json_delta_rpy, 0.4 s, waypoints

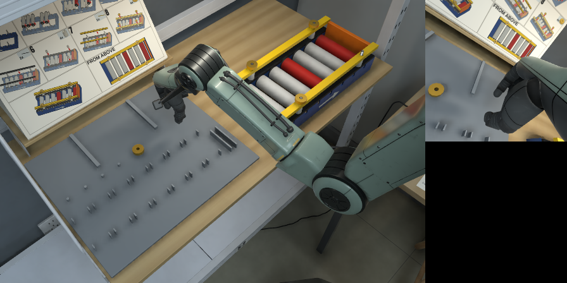R 495 400 89, 1 -1 -100, 91 42 0, 21, tips 19 28 148, 20 84 150, 8 52 90, -13 49 79. Base. Camera -195 378 855, 60 -7 -80, -12 -99 -1

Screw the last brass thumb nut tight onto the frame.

{"arm": {"position": {"x": -60.6, "y": 97.0, "z": -29.9}, "rotation": {"roll": 0.6, "pitch": 0.2, "yaw": 3.9}, "grip": 0.19, "thumb": {"thumb_x": -0.1, "thumb_y": 0.0, "thumb_z": 0.0}, "index": {"index_x": -0.2, "index_y": -1.0, "index_z": 0.0}, "middle": {"middle_x": -0.1, "middle_y": 0.2, "middle_z": 0.3}, "ring": {"ring_x": 0.0, "ring_y": 0.0, "ring_z": 0.1}}}
